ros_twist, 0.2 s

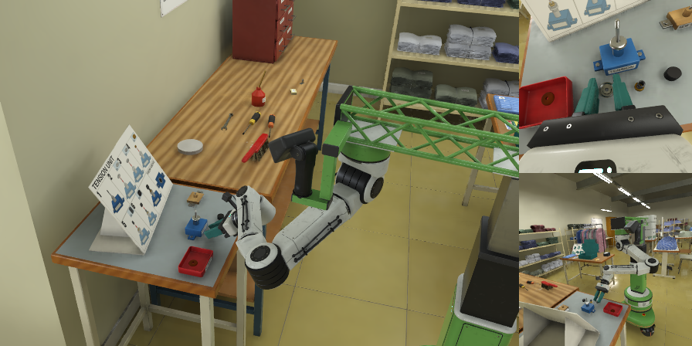R 800 28 41, 79 5 -61, 6 -100 0, 28. Base. Camera 154 1249 1171, 30 -78 -54, -93 -38 3

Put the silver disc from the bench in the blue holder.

twist: {linear: {x: 0.065, y: -0.024, z: 0.179}, angular: {x: 0.00, y: 0.00, z: -0.07}}
gripper: {position: 0.019}
cmd_vel: {linear: {x: 0.000, y: 0.000}, angular: {z: 0.00}}
